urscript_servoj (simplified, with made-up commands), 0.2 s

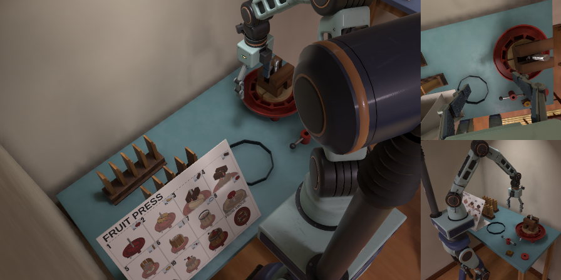R joints 39 29 20 109 -13 44 -16, 462 -181 996, 2 0 -100, 6 -100 0, 110. Torso joints 423. Base. Camera -132 437 1919, 47 -33 -82, -66 -75 -7
servoj([0.6787, 0.4980, 0.3443, 1.8939, -0.2240, 0.7719, -0.2718])
rq_move(51)
set_torso([0.423])
set_base([0.000, 0.000, 0.0000])

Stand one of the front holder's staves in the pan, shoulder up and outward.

servoj([0.5706, 0.4719, 0.3589, 1.9747, -0.2351, 0.7279, -0.1387])
set_base([0.000, 0.000, 0.0001])
